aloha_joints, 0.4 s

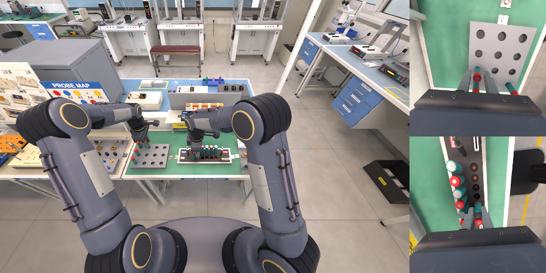R joints -39 53 -13 86 -8 52 -54, 469 36 72, -1 0 -100, -100 1 1, 17. L joints 9 41 -2 83 -22 55 92, 536 312 62, 0 -1 -100, -100 0 0, 30. Torso joints 537. Base. Head 0 50. Camera 51 1 697, 64 0 -77, 0 -100 0
[0.156, 0.713, -0.041, 1.441, -0.386, 0.956, 1.602, 0.27, -0.688, 0.924, -0.231, 1.507, -0.144, 0.911, -0.936, 0.15, 0.537, 0.000, 0.000, 0.000, -0.001, 0.871]

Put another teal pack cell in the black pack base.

[0.149, 0.714, -0.046, 1.442, -0.392, 0.956, 1.609, 0.00, -0.685, 0.933, -0.230, 1.508, -0.145, 0.902, -0.935, 0.24, 0.537, 0.000, 0.000, 0.000, -0.002, 0.871]
